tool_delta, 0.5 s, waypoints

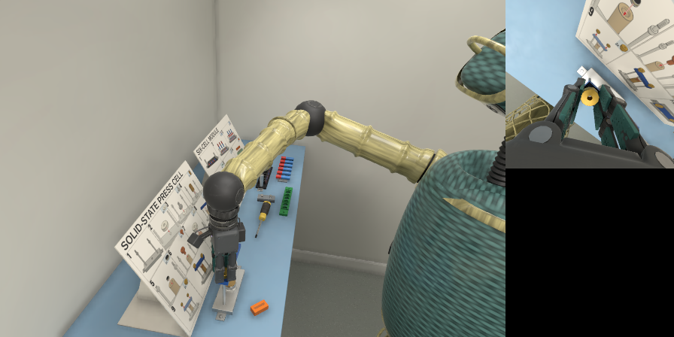R -52 597 580, -1 100 0, -27 0 96, 27. Base. Camera 737, 2 47 88, 100 -3 0

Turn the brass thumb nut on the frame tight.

R500499500500500539489 B500500500
